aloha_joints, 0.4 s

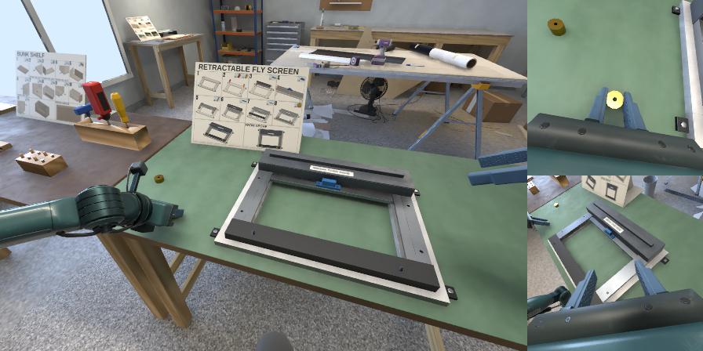R joints 41 98 -32 111 -53 52 -37, 446 -361 219, 55 54 -64, 71 -71 0, 64. L joints 71 67 -90 119 -140 49 56, 510 250 22, 66 -16 -73, -24 -97 0, 25. Torso joints 368. Base. Head 2 38. Camera 116 3 449, 79 3 -61, 4 -100 0
[1.245, 1.173, -1.572, 2.076, -2.445, 0.849, 0.973, 0.23, 0.708, 1.719, -0.567, 1.933, -0.930, 0.914, -0.649, 0.58, 0.368, 0.000, 0.000, 0.000, 0.040, 0.658]

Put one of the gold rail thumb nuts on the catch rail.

[1.378, 1.335, -1.473, 2.208, -2.179, 0.949, 0.806, 0.00, 0.708, 1.720, -0.567, 1.933, -0.929, 0.914, -0.649, 0.58, 0.368, 0.000, 0.000, 0.000, 0.040, 0.658]
